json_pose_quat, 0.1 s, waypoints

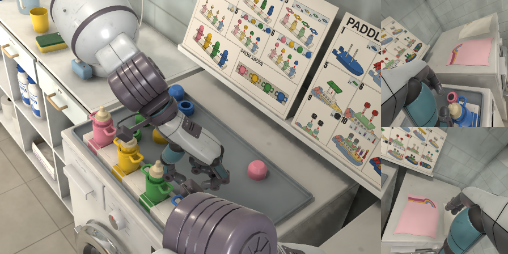R 769 -378 304, 1 0 -100, 100 0 1, 119, tips 21 -14 152, 30 130 154, 6 130 154. L 755 -19 165, 2 0 -100, -91 42 -2, 15, tips 24 -33 133, 26 -82 135, 9 -55 88. Camera 531 -653 912, 23 71 -66, 96 -26 6
{"right": {"position": [0.769, -0.378, 0.304], "rotation": [0.002, 0.707, 0.707, 0.002], "gripper": 0.119, "thumb": [0.021, -0.014, 0.152], "index": [0.030, 0.130, 0.154], "middle": [0.006, 0.130, 0.154]}, "left": {"position": [0.755, -0.019, 0.165], "rotation": [0.006, -0.536, 0.844, -0.006], "gripper": 0.015, "thumb": [0.024, -0.033, 0.133], "index": [0.026, -0.082, 0.135], "middle": [0.009, -0.055, 0.088]}}

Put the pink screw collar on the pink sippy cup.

{"right": {"position": [0.770, -0.378, 0.303], "rotation": [0.000, 0.707, 0.707, 0.000], "middle": [0.006, 0.130, 0.155]}, "left": {"position": [0.755, -0.019, 0.168], "rotation": [0.005, -0.536, 0.844, -0.004], "gripper": 0.014, "thumb": [0.024, -0.034, 0.133], "index": [0.025, -0.082, 0.135], "middle": [0.009, -0.055, 0.093]}}
